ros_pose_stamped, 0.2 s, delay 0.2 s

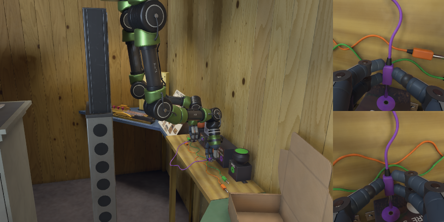R 444 -104 875, 0 24 -97, 0 97 24, 9, tips 0 -13 144, 12 13 146, -12 13 146. L 444 169 874, 0 -24 -97, 0 97 -24, 9, tips 0 12 144, 12 -14 146, -12 -14 146. Base. Camera -124 -1314 1516, 25 93 -28, 97 -25 1
right_pose: {position: {x: 0.4445, y: -0.1041, z: 0.8747}, orientation: {x: 0.000, y: 0.992, z: 0.122, w: 0.001}}
right_gripper: {position: 0.0088}
right_thumb: {thumb_x: 0.0000, thumb_y: -0.0131, thumb_z: 0.1444}
right_index: {index_x: 0.0115, index_y: 0.0128, index_z: 0.1464}
right_middle: {middle_x: -0.0115, middle_y: 0.0128, middle_z: 0.1464}
left_pose: {position: {x: 0.4441, y: 0.1694, z: 0.8744}, orientation: {x: -0.001, y: 0.992, z: -0.123, w: 0.000}}
left_gripper: {position: 0.0090}
left_thumb: {thumb_x: 0.0000, thumb_y: 0.0124, thumb_z: 0.1443}
left_index: {index_x: 0.0115, index_y: -0.0138, index_z: 0.1461}
left_middle: {middle_x: -0.0115, middle_y: -0.0136, middle_z: 0.1461}
base: {forward: 0.0000, left: 0.0000, turn_left: 0.000}

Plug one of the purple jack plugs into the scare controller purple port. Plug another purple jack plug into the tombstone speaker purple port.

right_pose: {position: {x: 0.4561, y: -0.1059, z: 0.8751}, orientation: {x: -0.003, y: 0.993, z: 0.122, w: -0.004}}
right_gripper: {position: 0.0000}
right_thumb: {thumb_x: 0.0000, thumb_y: 0.0073, thumb_z: 0.1334}
right_index: {index_x: 0.0115, index_y: -0.0052, index_z: 0.1384}
right_middle: {middle_x: -0.0115, middle_y: -0.0052, middle_z: 0.1384}
left_pose: {position: {x: 0.4554, y: 0.1714, z: 0.8751}, orientation: {x: 0.003, y: 0.992, z: -0.123, w: -0.001}}
left_gripper: {position: 0.0000}
left_thumb: {thumb_x: 0.0000, thumb_y: -0.0072, thumb_z: 0.1346}
left_index: {index_x: 0.0115, index_y: 0.0037, index_z: 0.1388}
left_middle: {middle_x: -0.0115, middle_y: 0.0038, middle_z: 0.1388}
base: {forward: 0.0001, left: -0.0001, turn_left: 0.000}
